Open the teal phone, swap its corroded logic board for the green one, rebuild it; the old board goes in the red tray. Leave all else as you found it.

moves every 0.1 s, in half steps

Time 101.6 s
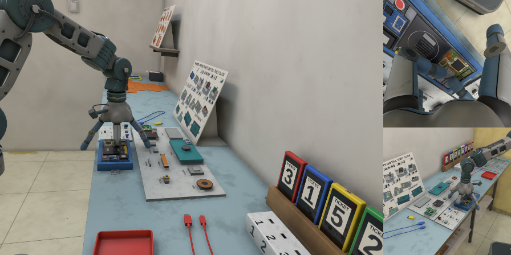C518 R447596461502600500472500596009t500486628i603500653m500514628r397500653e409498409

R500496500i496500502r506500503
Ri496500502
R500496500
R500498500
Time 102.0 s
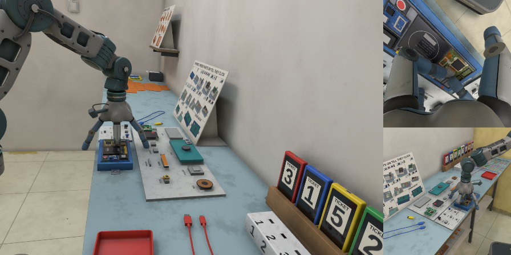C518 R447596461502600500472500596009t500486628i600500655m500515628r402500655e408497408

R500496500i498500501
R500496500
R500492500
R500488500
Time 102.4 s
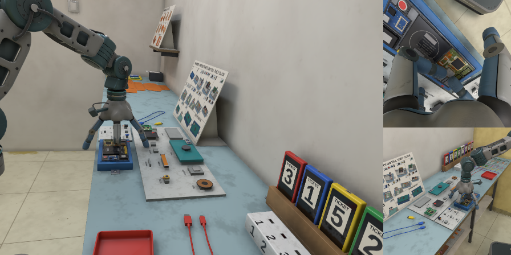C518 R447595461502600500472500596009t500486628i598500656m500515628r402500656e408497408

R500484500
R500484500
R500488500
hold
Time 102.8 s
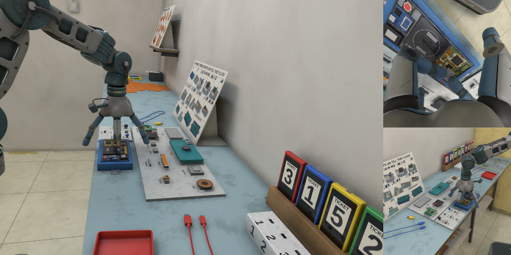C518 R447592461502600500472500596009t500486628i598500656m500515628r402500656e407496407

hold
hold
R496496511t500503497i499500500m500496496
R492492528502500499500t500502498i501500499m500497497r499500500
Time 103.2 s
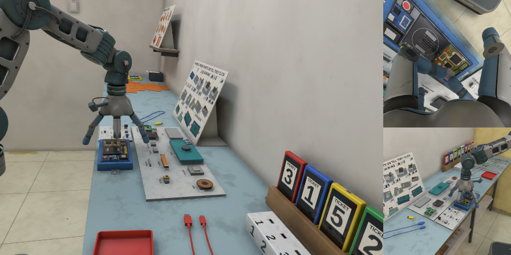C518 R446591463502600500472500596009t500486628i597500656m500515628r402500656e407496408

R485492554502502499500i505500498m500497498r495500498
R479494578500502497500t500501499i508500496m500498498r492500496
R474498600500504497500i510500494r490500494
R469502609502504496500i510500494r490500494
